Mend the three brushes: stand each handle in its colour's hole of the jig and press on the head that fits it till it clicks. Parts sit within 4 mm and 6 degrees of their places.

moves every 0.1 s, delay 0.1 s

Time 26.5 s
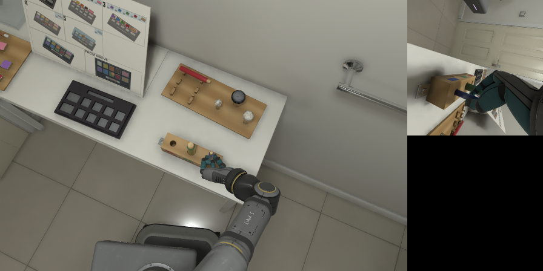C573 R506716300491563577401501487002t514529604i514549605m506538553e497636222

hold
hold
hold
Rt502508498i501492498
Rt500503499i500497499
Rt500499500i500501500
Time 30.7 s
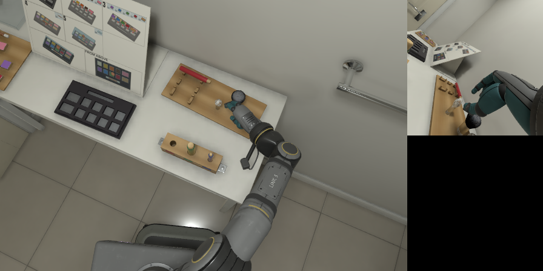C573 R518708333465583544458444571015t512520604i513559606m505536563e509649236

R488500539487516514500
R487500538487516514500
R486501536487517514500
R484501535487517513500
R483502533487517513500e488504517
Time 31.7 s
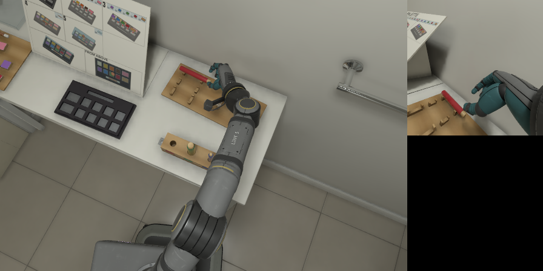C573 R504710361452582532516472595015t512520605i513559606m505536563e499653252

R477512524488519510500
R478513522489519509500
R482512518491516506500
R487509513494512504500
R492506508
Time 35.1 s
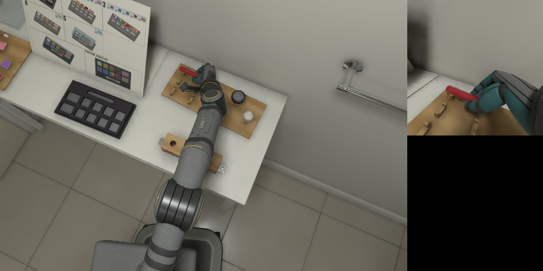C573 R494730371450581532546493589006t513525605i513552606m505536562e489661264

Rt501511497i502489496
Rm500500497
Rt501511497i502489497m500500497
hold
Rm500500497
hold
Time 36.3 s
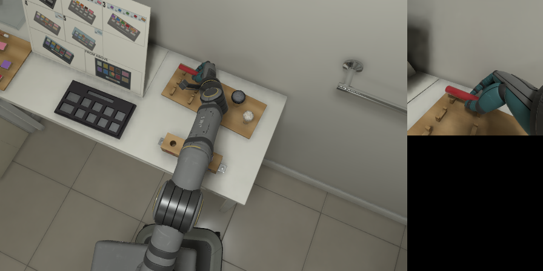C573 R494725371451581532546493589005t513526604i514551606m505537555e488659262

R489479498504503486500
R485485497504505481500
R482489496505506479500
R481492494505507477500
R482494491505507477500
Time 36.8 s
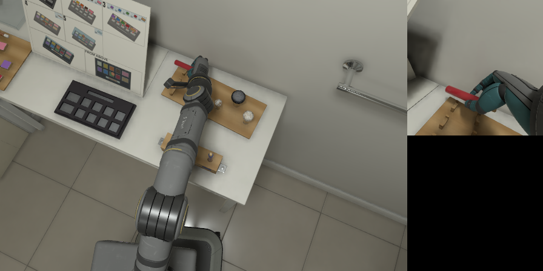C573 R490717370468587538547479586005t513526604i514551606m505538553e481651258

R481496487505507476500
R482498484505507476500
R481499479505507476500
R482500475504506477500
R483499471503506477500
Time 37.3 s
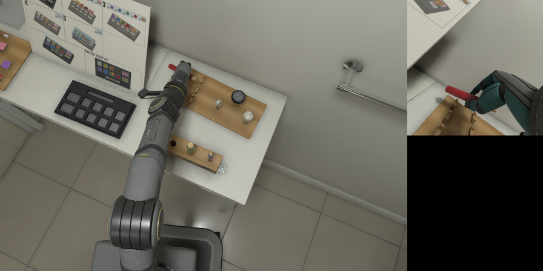C573 R483715365502588547544457579005t513526604i513551606m505538553e471646254

R484498468502505476500
R486496465499504476500
R488493463495503476500
R492491463491503478500
R495489464487502479500
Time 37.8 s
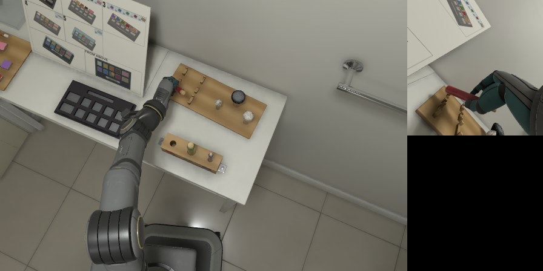C573 R478714352534581548531442575005t513526604i514551606m505538553e464641248

R497487465484502481500
R498486466482501483500
R498486467481502484500
R498486467480502485500
R498487468480502485500
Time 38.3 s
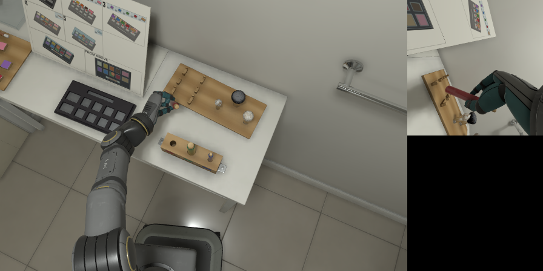C573 R477709337557576531518452586005t513526604i514551606m505538553e462636238

R499488468479502486500
R499490468479502487500
R499493468478503487500
R499497470478503488500
R499503473479503489500
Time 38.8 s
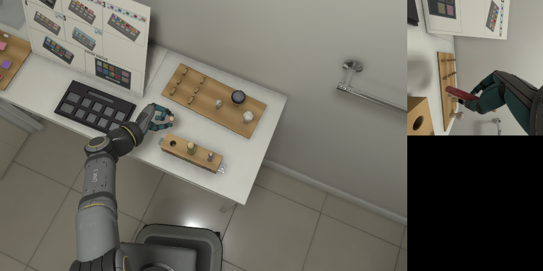C573 R477704323572569509513475596005t513526604i514551606m505538553e463633231

R499508479483502492500
R500512485488502494500
R500510492493501497500
R501507496496501498500
hold
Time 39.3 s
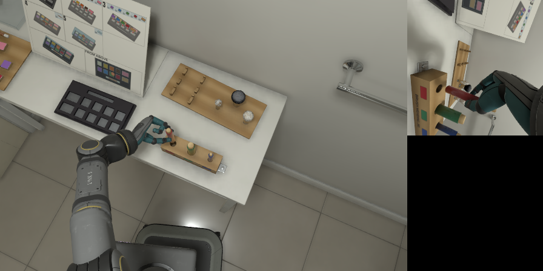C573 R477706313580559492514495599005t513526604i514551606m505538553e462633231

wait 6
R501500501
hold
hold
R501503501499500501500
R501507500498500501500
R501511500
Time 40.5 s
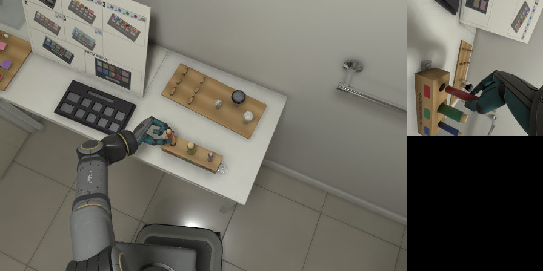C573 R477707313581558491514496599005t513526604i514551606m505538553e462633232

R501513500498500500500
R501514500
R501514500
R500515500
R500518500
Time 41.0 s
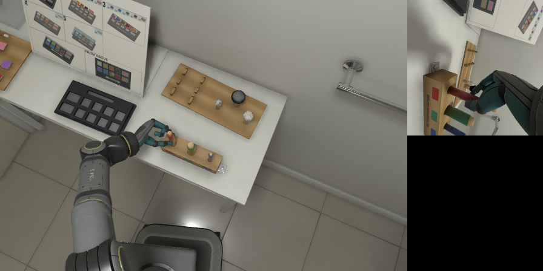C573 R477712313580559489514499599005t513526604i514551606m505538553e461635235

R500519501t502511496
R501518500
R501512500
hold
hold
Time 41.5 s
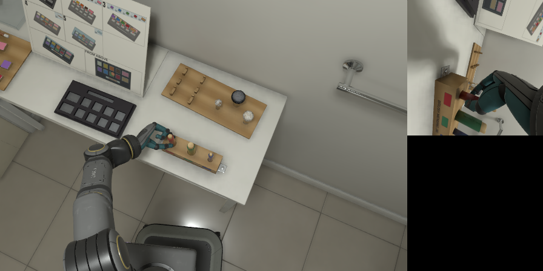C573 R477719313580558489514499599005t514526604i513551606m505538553e459637239

hold
Rt501508498i501492497
Rt500503499i500497499
Rt500499500i500501500
Rt500499500i500501500
Rt500498500i500502500
Rt500498500i500502500
Rt500494500i500507500m500500501
Rt500495500i500505500m500499504
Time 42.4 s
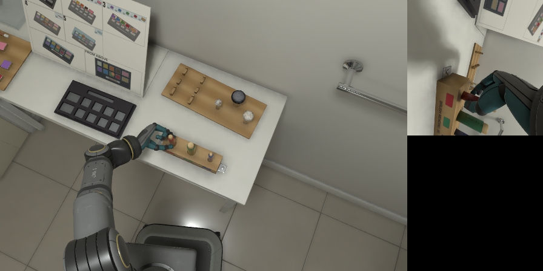C573 R477720313580559489514499599009t513524604i513553606m505538553e459637239

Rt500497500m500499503
Rm500500505
Rm500500505
Rm500500503
Rm500500502
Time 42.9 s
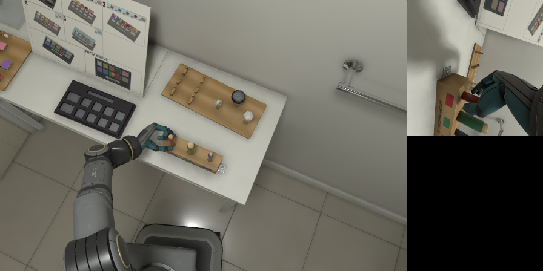C573 R477720313580559489514499599015t513520604i513559606m505537558e459637239

Rm500500502
hold
Rm500500502
hold
R496498501
R488495503
R479491504
R474489505
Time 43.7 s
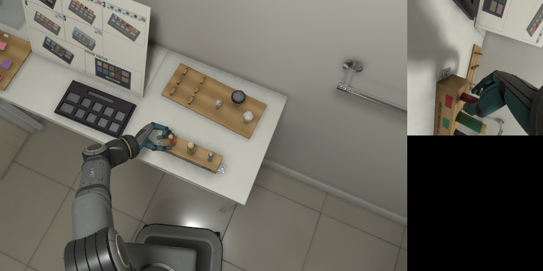C573 R475719313580559489514499599015t513520604i513559606m505537562e459637239

R471487507t499498501i499502500
R471486511
R476488517500501500500t500499500
R487491525
R504496534501502501500
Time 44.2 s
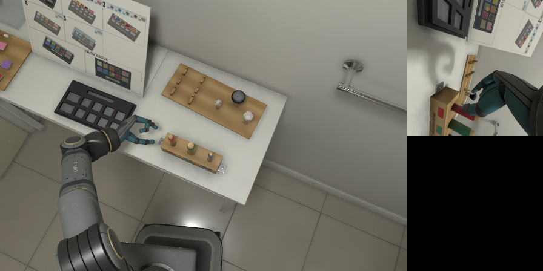C573 R463714317580559489515499599018t513518605i513560606m505537562e456638240

R521501542501503502500
R536505546502503503500
R545508547501503503500
R552509544501503504500
R555511541501502504500
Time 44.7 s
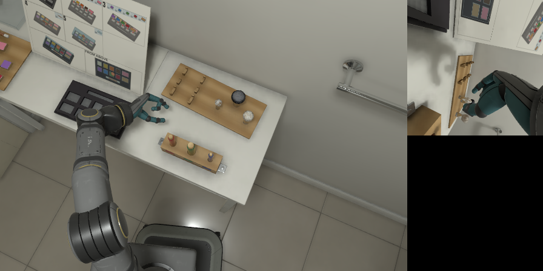C573 R473715335578561486519498598017t513519604i512560606m505537562e456644250

R557513535501502504500
R557516528500501504500
R551517520500501503500
R540516512500501503500
R526512505
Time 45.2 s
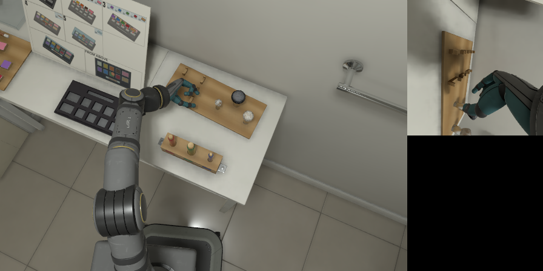C573 R495721348574565483522500597018t513519604i512560606m505537562e463652260

R514507502500500501500
R507503500
hold
hold
hold
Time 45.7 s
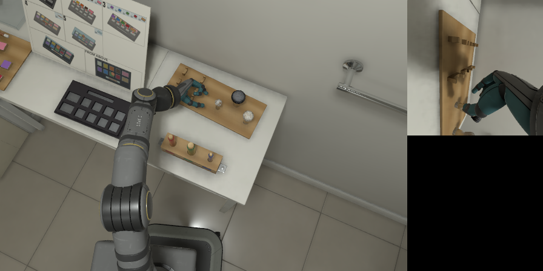C573 R500724349573566483523500597018t513519604i512560606m505537562e465654261

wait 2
R508505497
R516510495
R523514493
R524513493t500502500i500497500
R522510493t500504500i501494499
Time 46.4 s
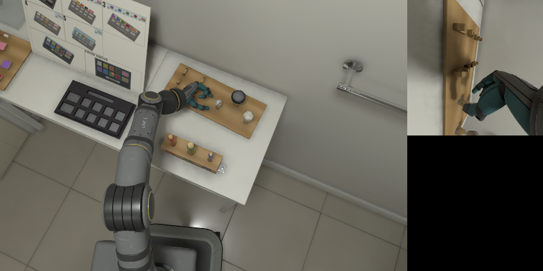C573 R504727347573566483523500597017t513519604i512560606m505537562e466654262

R519507494t500502500i500498500
hold
R507501498
hold
Rt500502500i500496500
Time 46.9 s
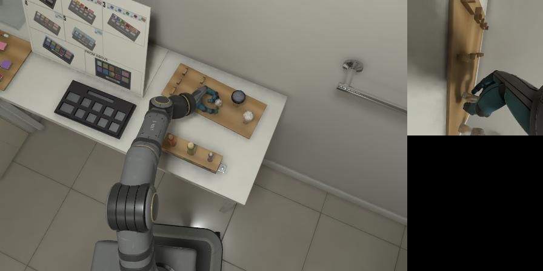C573 R510729345573566483523500597014t513521604i513558606m505537562e468654262

Rt500504500i500494500
Ri500493500
Rt500504500i501493500
Rt500504500i501493500
Ri501493499
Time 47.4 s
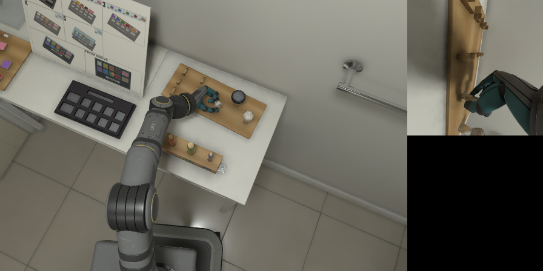C573 R510729345573566483523500597006t513525604i513551606m505537562e468653262

Rt500504499i501493498
Rt501516494i503482492m500500498
Rt503527488i506472485m500500497
Rt503530486i506470482
R500500500i507469482m500500497
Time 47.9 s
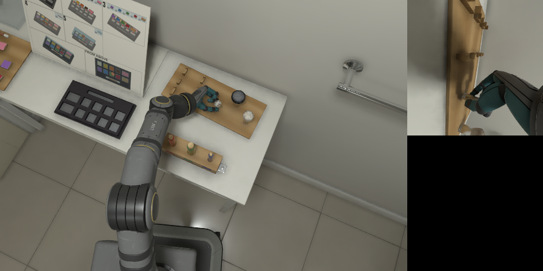C573 R510729346573566483523500597003t514527604i513548606m505537560e468654262

Rm500500497
Rt503529486
Rm500500497
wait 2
R500489500m500500498e505495496
R500478499
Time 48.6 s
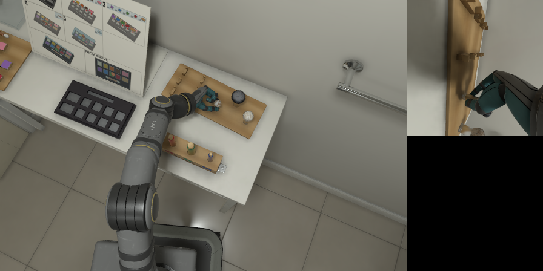C573 R510729346573566483523500597002t513528604i513548606m505537556e468654262

R500466499500501499500
R500460496501502498500m500501498
R497459492502505495500
R495460485503509492500
R492464475504514489500
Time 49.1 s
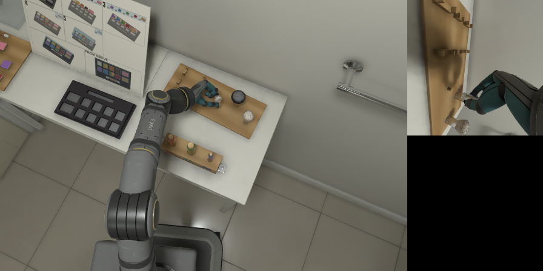C573 R510717345574565482524498597003t513528604i513548606m505538553e469649257

R490467465504518488500
R490467454504521490500
R491465446504523492500
R492465441503524497500
R494466440502524501500
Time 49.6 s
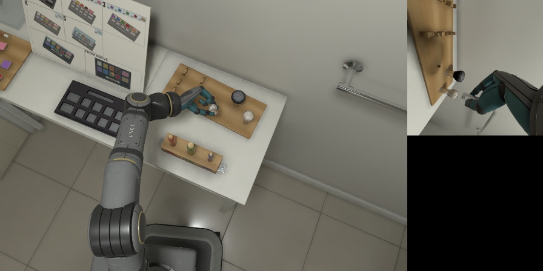C573 R506703330577556468546488588003t513528604i513548606m505538553e464643250

R497473444501524506500
R500481449501523509500
R502495460500520511500
R502507470500517510500
R503518481500512508500
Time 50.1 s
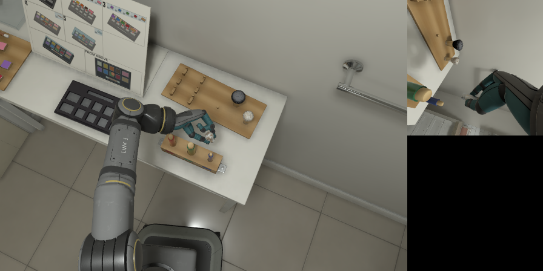C573 R505693307559561448572490569003t513528604i513548606m505538553e465636239

R502522489500508505500
R502518495500504503500
R501511499500502502500
hold
hold
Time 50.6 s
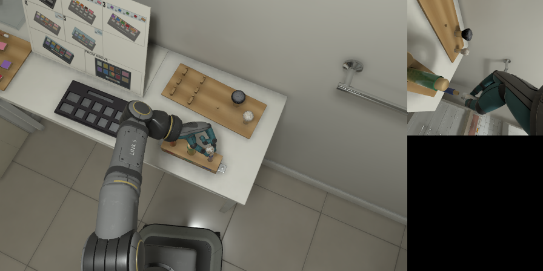C573 R505699301548565441580496560003t513528604i513548606m505538553e466636240

hold
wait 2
R501501500498500498500
R501504501494500496500
R501506502493500494500
R501507502
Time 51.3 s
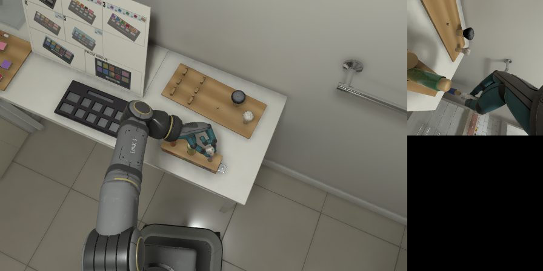C573 R505700301549562439580496560003t513528604i513548606m505538553e466637241

R501507501
R501507500
R501507500
R500506500
R501506500
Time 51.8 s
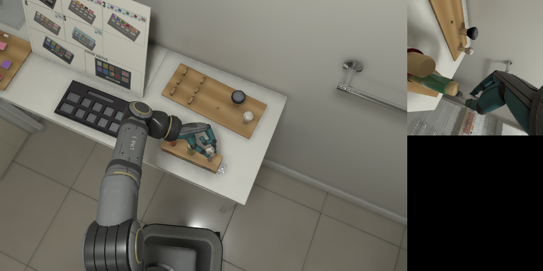C573 R505703302551559437580495560003t513528604i513548606m505538553e465639244

R501505500
R501506500
R501506500
R500506500
R500507500
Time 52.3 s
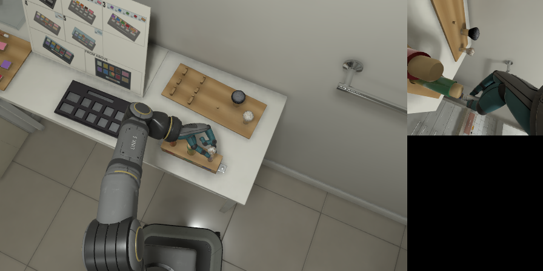C573 R505705302551559437580495560002t509528603i513548606m505538553e465639245

R500507499
R501508499t510528486
R501508499
R501509499
R501508500
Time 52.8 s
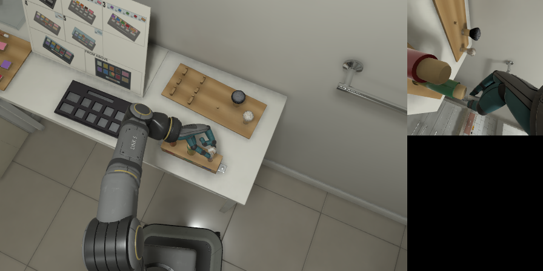C573 R505706302551559437580495560002t508528603i513548606m505538553e465639245

R501500501t508528487
hold
R501496500
hold
hold
